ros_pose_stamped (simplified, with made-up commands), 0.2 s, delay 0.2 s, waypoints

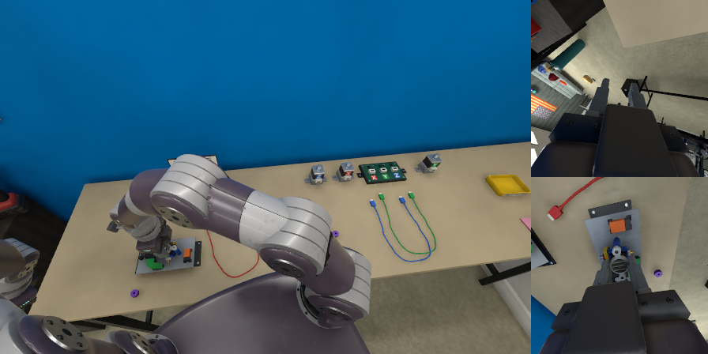R 360 165 90, 0 1 -100, -97 25 0, 33. L 307 513 150, -7 61 -79, -75 -55 -37, 37. Base. Camera 11 -25 772, 57 -22 -79, -37 -93 0
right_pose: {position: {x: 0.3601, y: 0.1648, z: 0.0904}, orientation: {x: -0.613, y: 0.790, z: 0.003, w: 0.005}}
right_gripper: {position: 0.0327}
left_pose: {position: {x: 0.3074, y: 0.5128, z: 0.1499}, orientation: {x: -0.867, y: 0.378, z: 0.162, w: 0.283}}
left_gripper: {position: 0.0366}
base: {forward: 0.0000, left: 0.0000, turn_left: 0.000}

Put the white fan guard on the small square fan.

right_pose: {position: {x: 0.3601, y: 0.1651, z: 0.0824}, orientation: {x: -0.613, y: 0.790, z: 0.003, w: 0.005}}
right_gripper: {position: 0.0002}
left_pose: {position: {x: 0.3076, y: 0.5123, z: 0.1500}, orientation: {x: -0.866, y: 0.378, z: 0.163, w: 0.285}}
base: {forward: 0.0001, left: 0.0002, turn_left: -0.001}
